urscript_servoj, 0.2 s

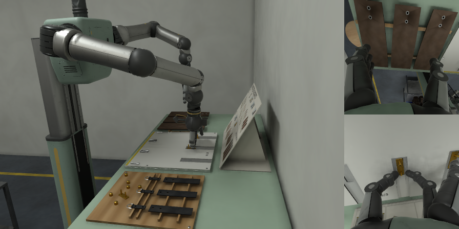R joints 76 10 -102 70 -69 -2 62, 538 -17 23, -6 9 -99, 4 100 9, 14, tips 0 -15 144, 23 100 132, 0 16 147, -23 99 132. L joints 112 67 -129 112 -70 2 -138, 444 399 145, -1 -1 -100, 1 -100 1, 126, tips 0 76 145, 23 -74 147, 0 -74 147, -23 -74 147. Torso joints 857. Base. Camera 718 -1165 505, -22 94 -28, 98 21 -6
servoj([1.3271, 0.1830, -1.7775, 1.2198, -1.2062, -0.0412, 1.0744]) # right
rq_move(227) # right
set_thumb([0.000, -0.015, 0.144]) # right
set_index([0.023, 0.100, 0.132]) # right
set_middle([0.000, 0.016, 0.147]) # right
set_ring([-0.023, 0.099, 0.132]) # right
servoj([1.9578, 1.1740, -2.2545, 1.9468, -1.2190, 0.0273, -2.4087]) # left
rq_move(0) # left
set_thumb([0.000, 0.076, 0.145]) # left
set_index([0.023, -0.074, 0.147]) # left
set_middle([0.000, -0.074, 0.147]) # left
set_ring([-0.023, -0.074, 0.147]) # left
set_torso([0.857])
set_base([0.000, 0.000, 0.0000])

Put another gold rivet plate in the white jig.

servoj([1.3354, 0.1905, -1.7698, 1.2355, -1.2184, -0.0402, 1.0825]) # right
rq_move(218) # right
set_thumb([0.000, -0.019, 0.145]) # right
set_index([0.023, 0.102, 0.130]) # right
set_ring([-0.023, 0.102, 0.129]) # right
set_base([0.000, 0.000, -0.0002])
